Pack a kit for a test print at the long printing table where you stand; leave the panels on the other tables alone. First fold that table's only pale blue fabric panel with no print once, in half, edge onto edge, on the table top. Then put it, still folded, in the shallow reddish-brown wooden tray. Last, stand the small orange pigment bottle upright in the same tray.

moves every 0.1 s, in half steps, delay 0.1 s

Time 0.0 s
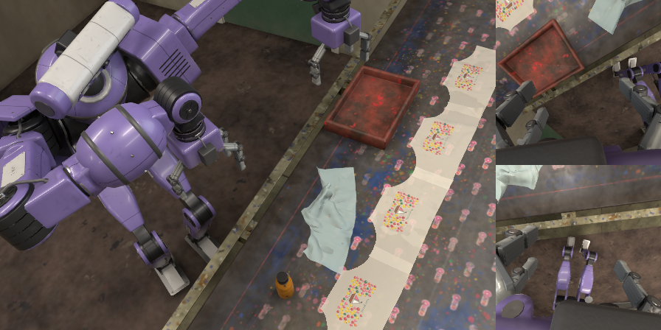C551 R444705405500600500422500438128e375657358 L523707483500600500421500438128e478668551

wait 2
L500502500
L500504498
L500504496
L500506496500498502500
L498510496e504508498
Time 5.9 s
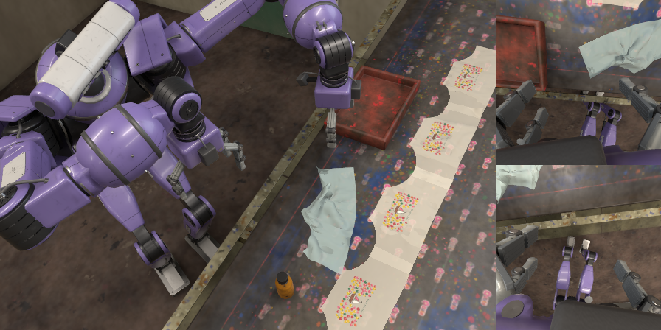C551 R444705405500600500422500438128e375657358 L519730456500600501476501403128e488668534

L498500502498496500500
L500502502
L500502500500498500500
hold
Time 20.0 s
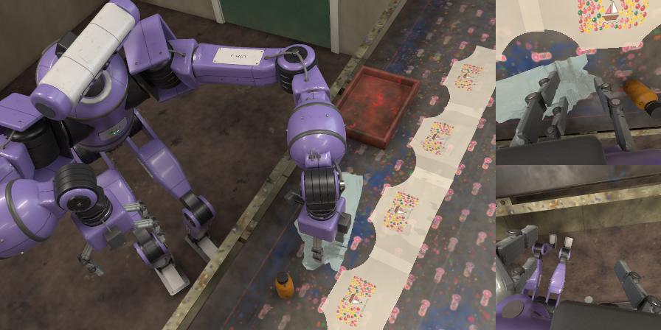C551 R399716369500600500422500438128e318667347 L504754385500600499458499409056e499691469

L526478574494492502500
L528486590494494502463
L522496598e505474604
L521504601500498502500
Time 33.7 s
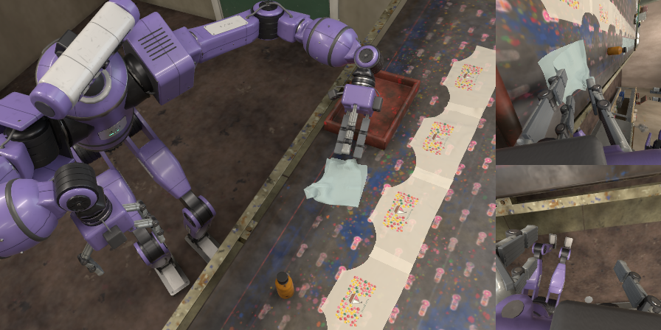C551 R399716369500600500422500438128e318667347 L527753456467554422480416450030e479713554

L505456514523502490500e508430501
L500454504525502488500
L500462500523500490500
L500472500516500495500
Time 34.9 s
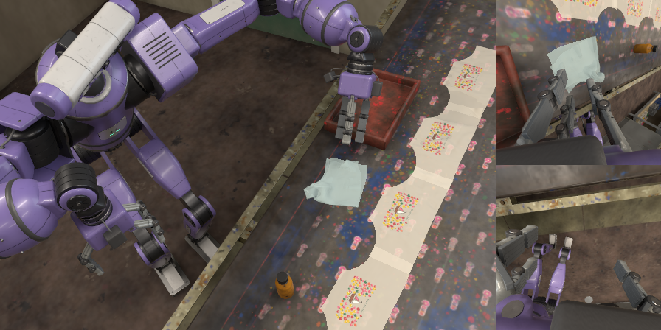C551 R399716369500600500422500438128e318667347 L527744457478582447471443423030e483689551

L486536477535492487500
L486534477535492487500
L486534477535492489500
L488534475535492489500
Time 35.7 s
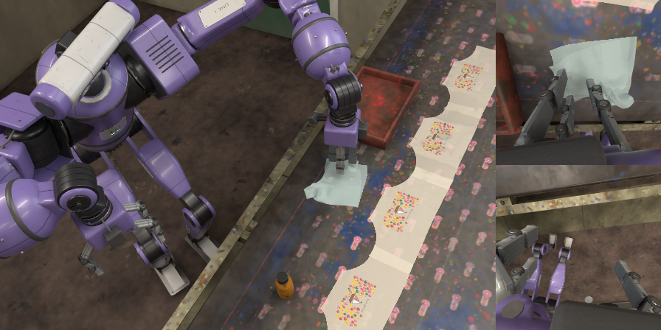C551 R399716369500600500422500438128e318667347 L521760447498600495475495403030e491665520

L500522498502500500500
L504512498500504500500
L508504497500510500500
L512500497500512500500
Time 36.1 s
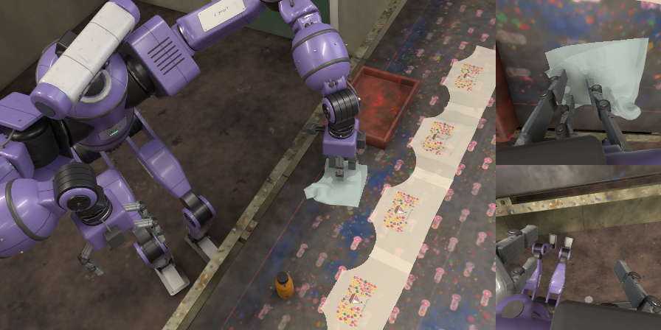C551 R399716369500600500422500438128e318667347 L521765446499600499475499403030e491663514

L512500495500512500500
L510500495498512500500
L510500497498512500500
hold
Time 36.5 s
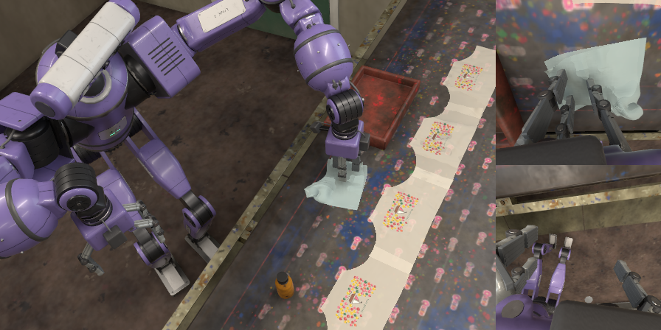C551 R399716369500600500422500438128e318667347 L523765445499600499466499406030e491663512

hold
hold
L500486498500502500504
L499470494500502500526
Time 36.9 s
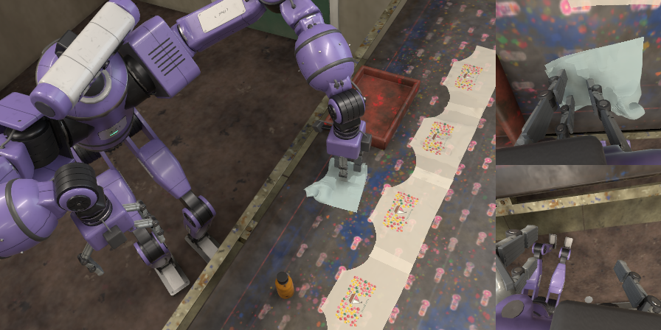C551 R399716369500600500422500438128e318667347 L524765445499600499463499407030e492663512

L490452477502504498500
L478444458502506498529
L469460436
L464486427502502500508e497482436
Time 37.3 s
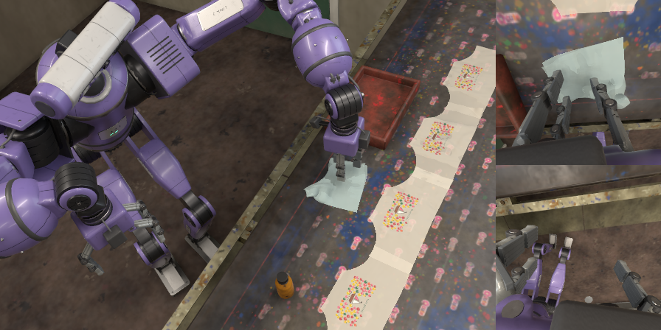C551 R399716369500600500422500438128e318667347 L522756440500600499460499408052e491660511

L469498438
L479500460
L490500481
L498500494
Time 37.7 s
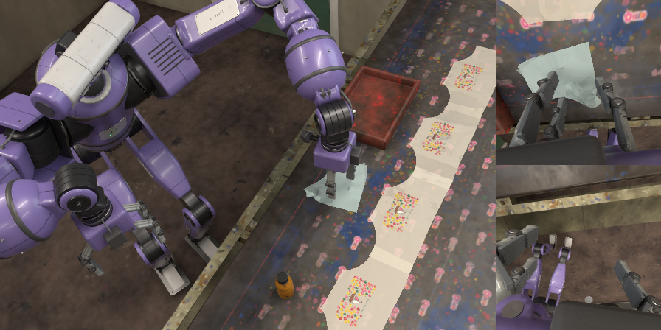C551 R399716369500600500422500438128e318667347 L515754427500600501459501409060e490657499

hold
hold
L500516498498498502500
L498534498
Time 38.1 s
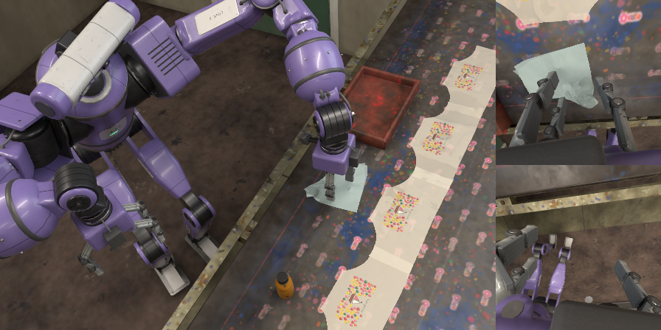C551 R399716369500600500422500438128e318667347 L515754426500600500460500409060e490657499

L498548498500498500500
L498550496
L500542498498498500500
L500528500498498500493
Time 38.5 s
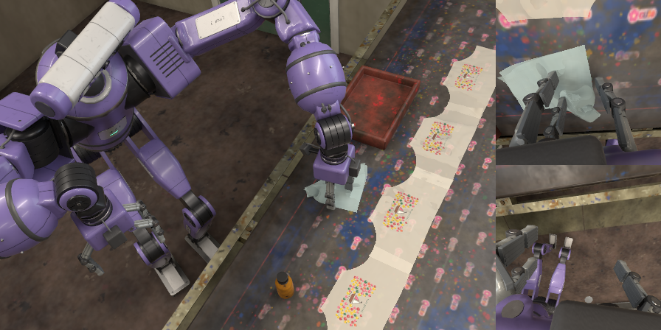C551 R399716369500600500422500438128e318667347 L515764426499600500461500408060e491659495

L500512504
L502510506500500500487
L503510508
L500510504496500502490
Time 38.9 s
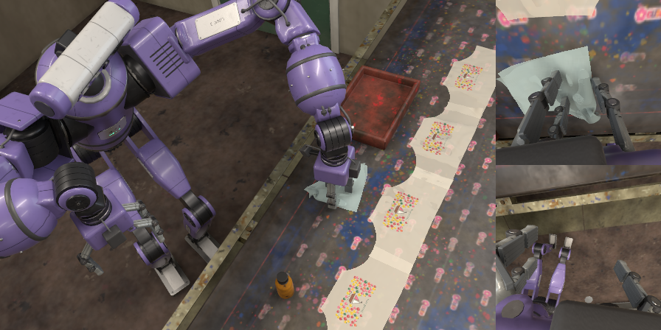C551 R398716369500600500422500438128e318667347 L515765427500600501462501408048e491660494

L501510506
L500510504494500502490
L500510504494500502500
L500510502494500502493
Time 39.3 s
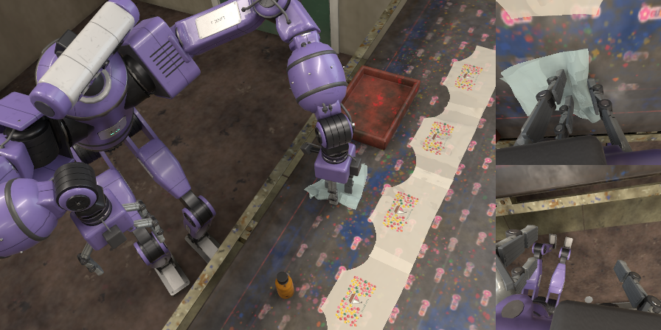C551 R398716369500600500422500438128e318667347 L516765428500600499462499408032e491660496

L502510504
L502510504496500502494
L502510506
L501510506498500500493
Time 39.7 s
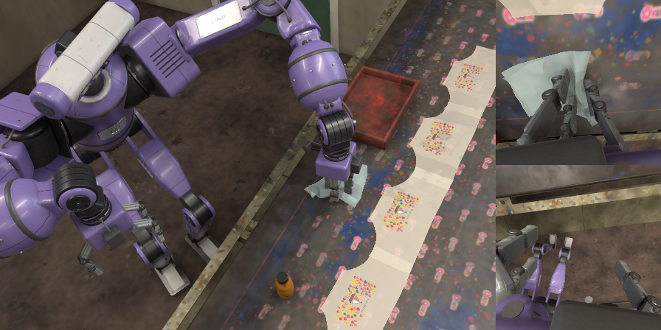C551 R398716369500600500422500438128e318667347 L516765429499600498462497408020e491661498

L502512506
L502510504498500502494
L502510506
L503510508
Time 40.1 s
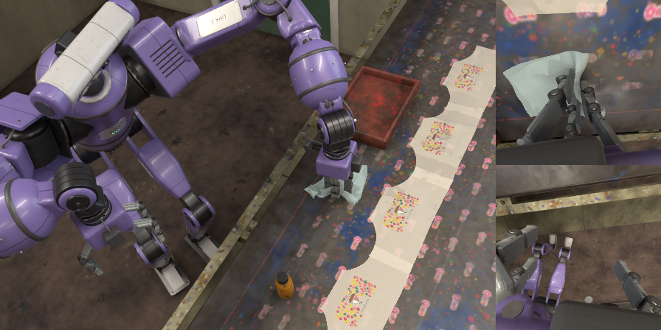C551 R398716369500600500422500438128e318667347 L516766430499600497462497408007e491661499

L505510510500500500495
L505510512
hold
L503510508
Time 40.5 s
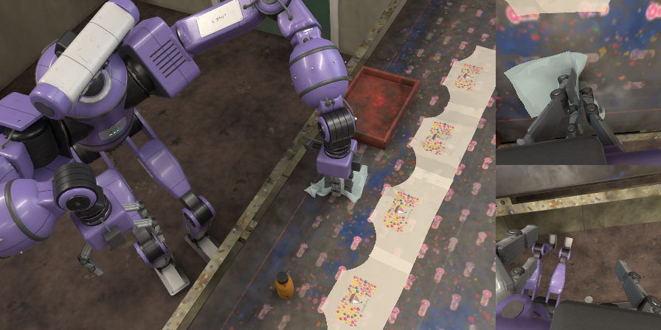C551 R398716369500600500422500438128e318667347 L517766431499600496462496408002e492661500

hold
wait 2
Le495488486
Le490476477
Le490476475
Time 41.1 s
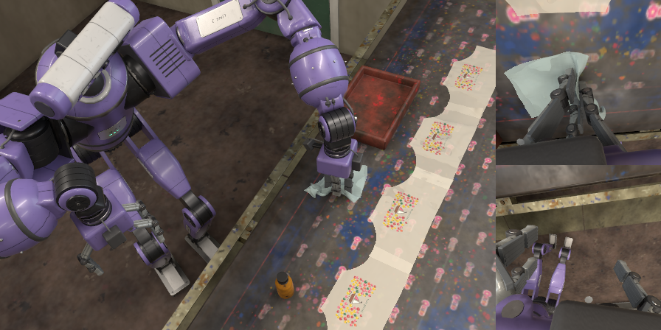C551 R398716369500600500422500438128e318667347 L517766431498600496462496408002e491660500

Le490480477
L503502508492500505500
L505490512481500510500
L505482512471500512500
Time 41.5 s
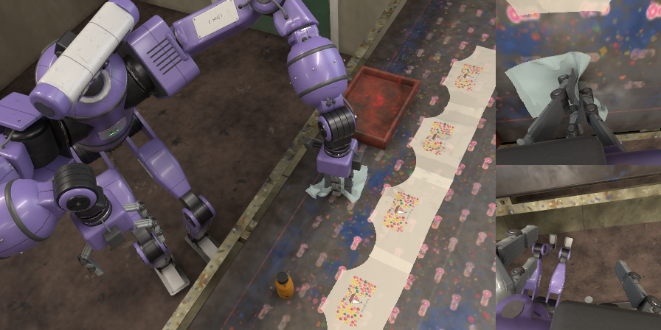C551 R398716369500600500422500438128e318667347 L517766431497600494462494408001e490656498

L503482510467500515500
L503486510465500515500
L505490508465500515500
L503492510467500515500
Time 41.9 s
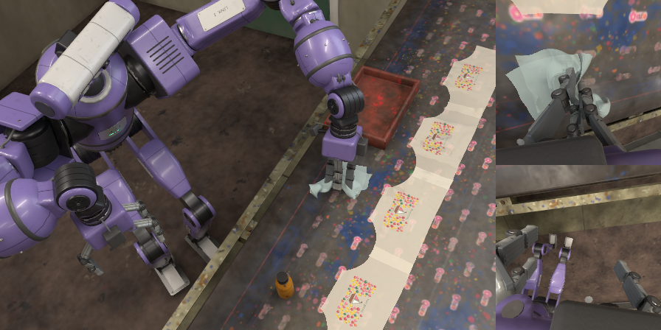C551 R398716369500600500422500438128e318667347 L518762433488595471464468412000e491664517

L503490510467500515500
L503490508467500515500
L505490508467500513500
L505494508473500510500
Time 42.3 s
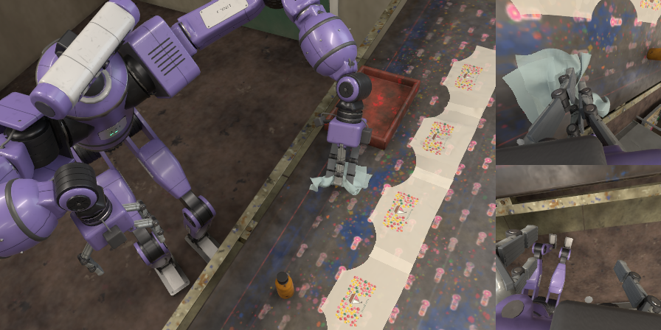C551 R399716369500600500422500438128e318667347 L518760435477583448468444424000e490671529

L502496506485500507500
L500498502490500505500
L500498500492500503500
L504496506492500503500
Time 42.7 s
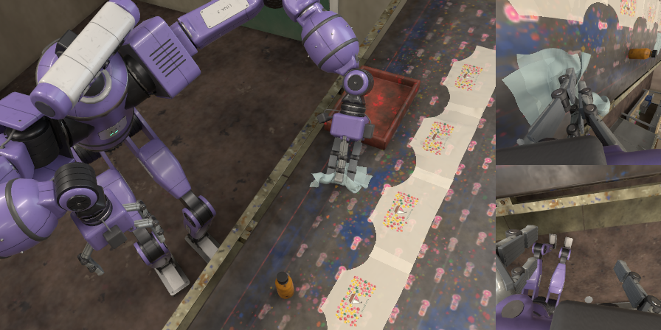C551 R399716369500600500422500438128e318667347 L519759437473573437472431433000e489673533

L507492509492498503500
L505494508492498503500e500520524
L498500500492500503500e500526520
L496500494485502507500e502554526
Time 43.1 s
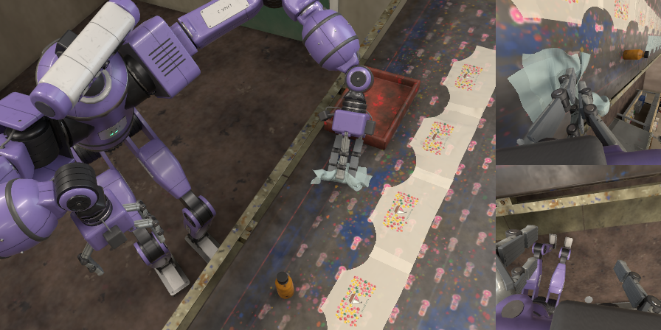C551 R399716369500600500422500438128e318667347 L520758438473569433474427436000e489675535

L498498498475502512500e496586543
L500494504467502515500e488604549
L503492510469500513500e483604542
L502492506475500510500e482584530
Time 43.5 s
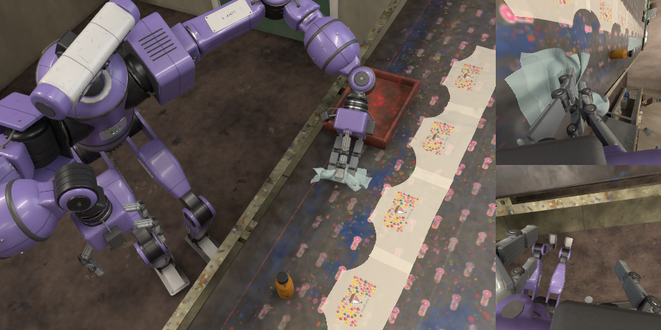C551 R399716369500600500422500438128e318667347 L520757438467554423479416450000e488691543

Le491544513
Re500500500 L500500500
hold
hold
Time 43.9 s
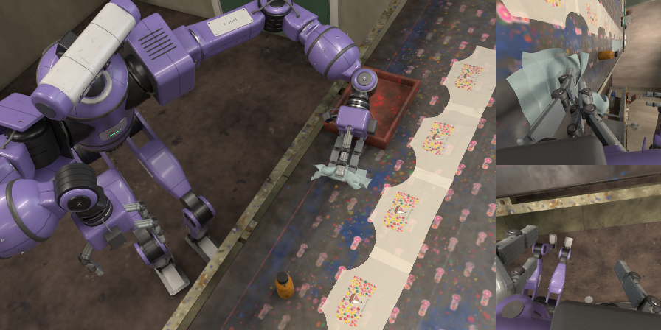C551 R399716369500600500422500438128e318667347 L520756439465544417483410460000e486702547

L500502502
hold
hold
hold
L502488502
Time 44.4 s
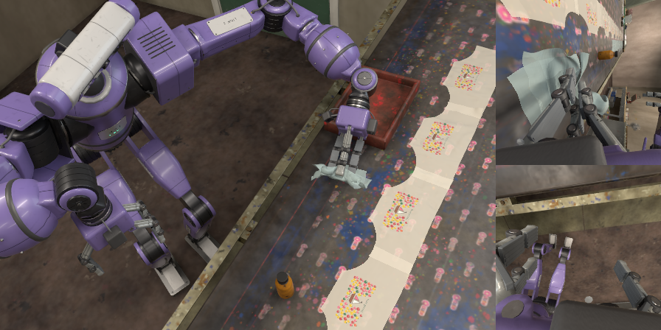C551 R399716369500600500422500438128e318667348 L520756439465544417483410459000e486701547

L502474504e495498508
L503458508e491502515
L503444512e488508519
L505434516502498500500e488510519
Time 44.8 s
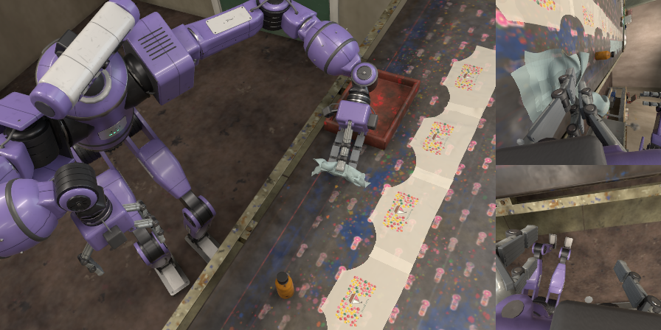C551 R399716369500600500422500438128e318667348 L521751440465544417483410459000e485701548

L504430520502496500500e482516524
L499436530502490500500e469522539
L491440539502480500500e456522554
L484456548502472502500e439522567
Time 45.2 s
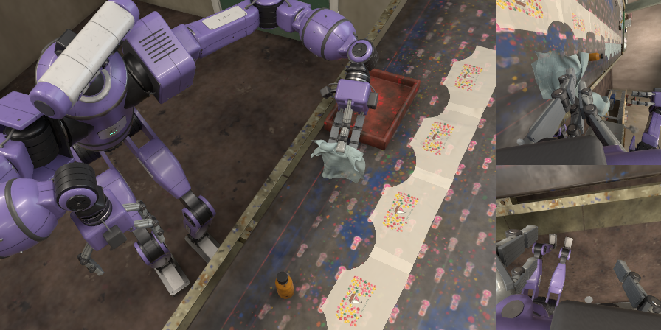C551 R399716369500600500422500438128e318666348 L521736445469546417484411457000e480704555

L480466550502466500500e432510570
L480478550502464500500e426496571
L478488550502466500500
L480490548502466500500
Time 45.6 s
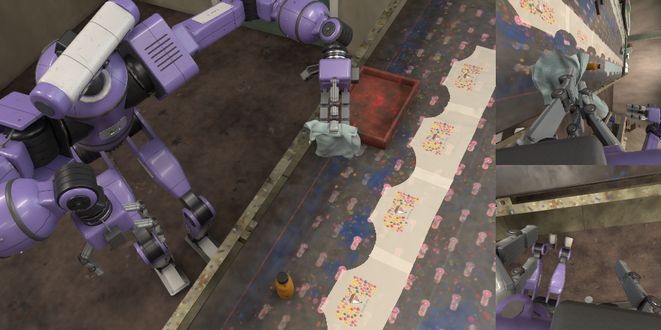C551 R399716369500600500422500438128e318667348 L517728456491548413496412452000e465705570

L482492546502464500500
L483492542502464502500
L485494539502466502500
L489496537500466500500e440444529
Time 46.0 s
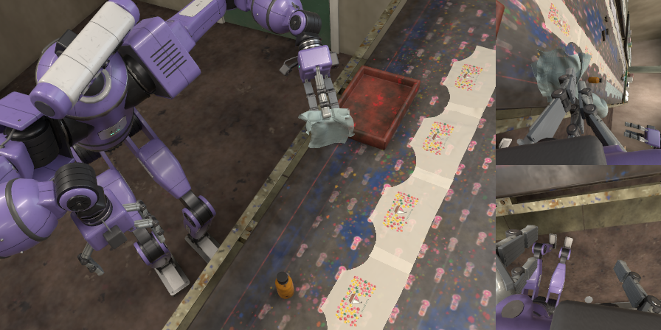C551 R399716369500600500422500438128e318667348 L513726466515550415509413451000e448700582

L491498535500464500500e442430525
L493498535500464500500e447430518
L495498535500466500500e453438512
L497500536500466502500e459464510
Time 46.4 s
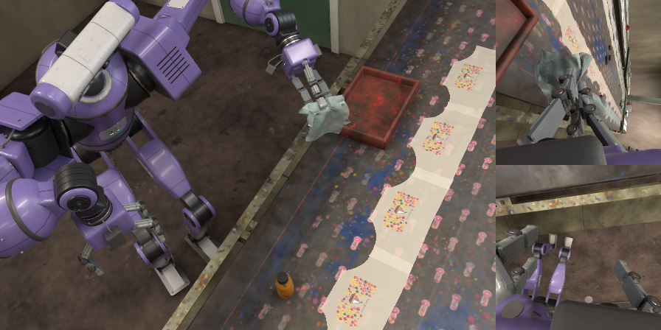C551 R399716369500600500422500438128e318667348 L511725474538550422522414455000e435686588

L503500540498466502500e457510514
L518500553498468500500e459536513
L533504561500470500500e467534511
L543506563500478500500
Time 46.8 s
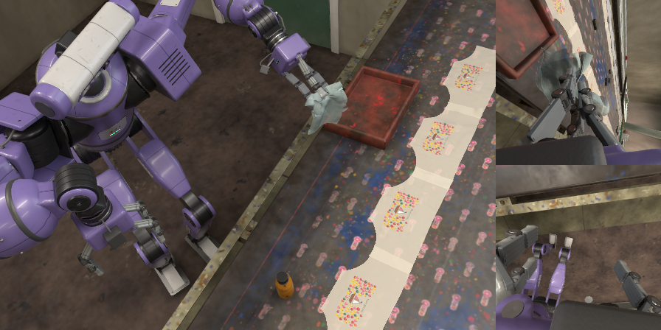C551 R399716369500600500422500438128e318667348 L512725484556550434533413462000e426685590

L547506562500484500500
L549506562502484500500
L549506560502486500500
L549506560500486500500
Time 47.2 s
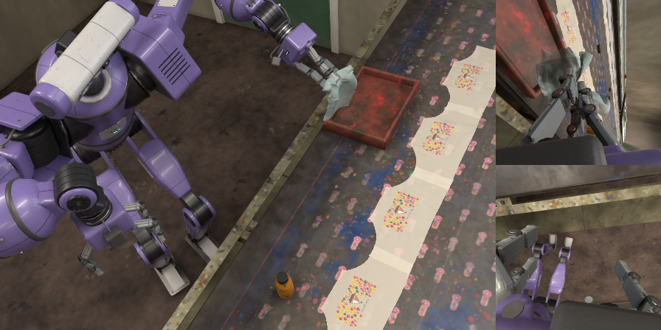C551 R399716369500600500422500438128e318667348 L522726497565550443538414467000e422686591

L549506560500486500500e496530502
L545506558500486500500
L541506553500488500500
L531504539500490500500
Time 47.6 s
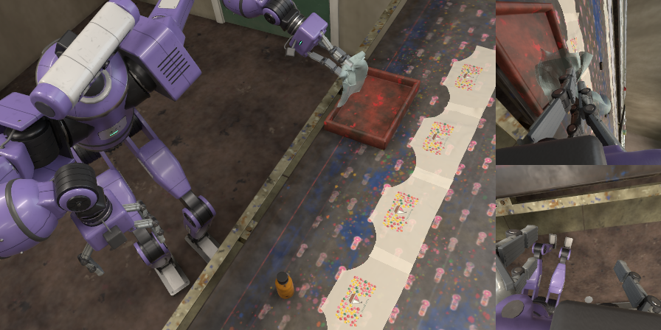C551 R399716369500600500422500438128e318667348 L533728511570550449541414471000e422690591

L520502524500492500500
L509500513
L502500504
hold
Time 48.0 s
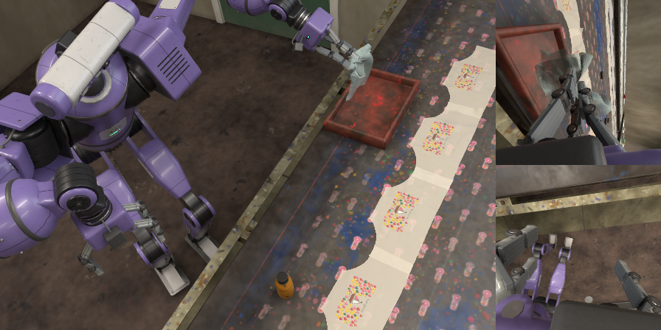C551 R399716369500600500422500438128e318667348 L538728517573550453543414474000e422690591

hold
L500500500
hold
hold
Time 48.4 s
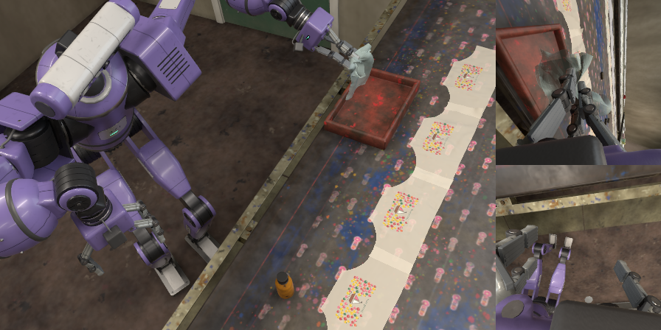C551 R399716369500600500422500438128e318667348 L538728517573550453543414473000e422690591

hold
hold
hold
L498510500502498500500
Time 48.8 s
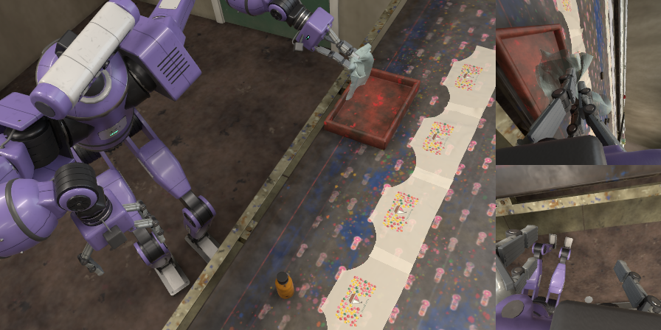C551 R399716369500600500422500438128e318667348 L538728517573550453543414473000e422690591

L494522502502494502500
L492534503502492506500
L494542502505494510500
L502544498509496513500
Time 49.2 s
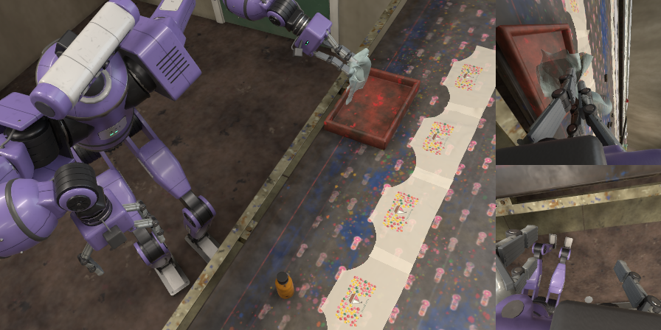C551 R399716369500600500422500438128e318667348 L536734517573553457546415474000e422694591

L513540491509498515500
L527528482509500517500e561474485
L536520475509500517500e574466478
L540520475512500519500e580464471
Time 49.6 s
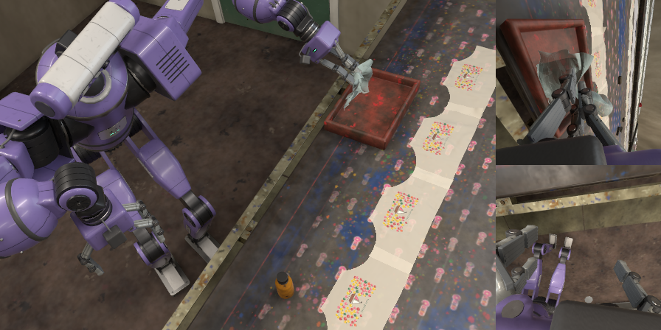C551 R399716369500600500422500438128e318667348 L540742514566564462556424468000e431692589

L538524477512500519500e579470465
L536528477512500521500e573472464
L532532479512500521500
L527534482512500519500
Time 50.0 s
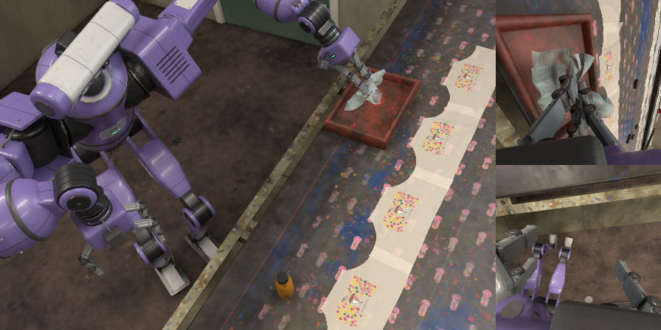C551 R399716369500600500422500438128e318667348 L549747509555577468567436462000e448685582

L523534484512498519500
L521534488511498517500
L517534489511500515500
L513528491509500513500
